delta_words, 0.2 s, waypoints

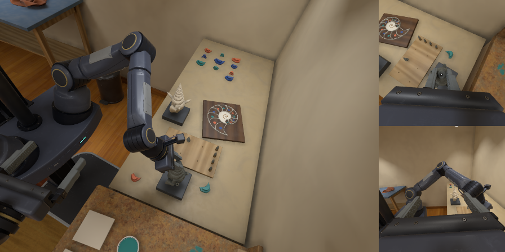R -239 434 214, 27 7 96, 96 2 -27, 110. L 53 668 334, 56 82 12, 11 7 -99, 23. Base. Camera 875, 11 79 60, 99 -14 0

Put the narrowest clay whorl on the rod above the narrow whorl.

R right 0 tipaway 0 L left 1 down 2 cw 10 close 4 B500500500
